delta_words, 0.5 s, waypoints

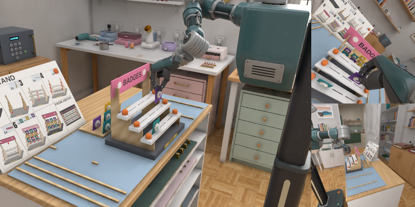R 29 393 1043, -6 99 15, -89 -12 45, 0, tips 15 42 124, 24 54 125, 6 54 125, -10 43 56, -22 42 51. Base. Camera 624, 2 40 92, 100 -4 0

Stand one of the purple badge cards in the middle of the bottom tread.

R right 24 down 75 near 16 tipaway 1 tipleft 1t502511496i498493497m500493496r500500500l500500500 B500500500
